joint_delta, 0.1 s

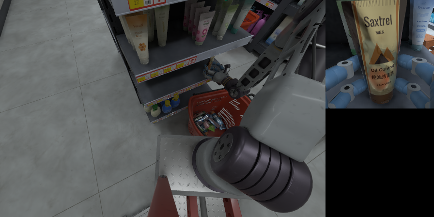R joints 30 63 120 122 81 -92, 895 -92 569, 87 46 -18, 47 -88 -1, 45, tips 18 -30 146, 18 31 146, -18 28 146, -18 -27 145. Torso joints 154. Base. Camera 308 193 1104, 44 2 -90, 5 -100 0

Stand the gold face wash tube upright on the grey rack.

R500508495501502497485t500514496i500479494m500483495r500513497 B500500500
